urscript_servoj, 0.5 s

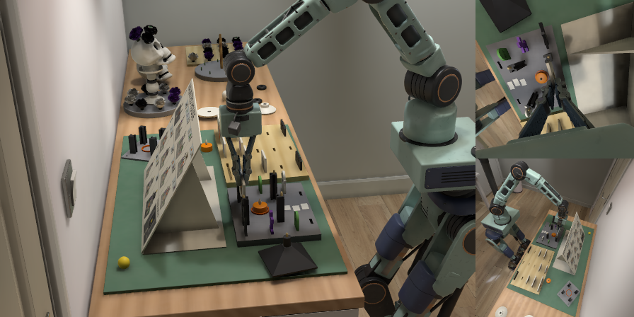R joints -27 32 -18 97 11 53 93, 531 113 125, 1 -1 -100, 100 2 1, 4. Torso joints 382. Base. Camera 637 1653 918, -6 -90 -43, -100 8 -4
servoj([-0.4692, 0.5536, -0.3214, 1.6861, 0.1914, 0.9290, 1.6284])
rq_move(247)
set_torso([0.382])
set_base([0.000, 0.000, 0.0000])

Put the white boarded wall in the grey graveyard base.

servoj([-0.4570, 0.6099, -0.3062, 1.7132, 0.2138, 0.8475, 1.6121])
rq_move(225)
set_base([0.000, 0.000, 0.0001])
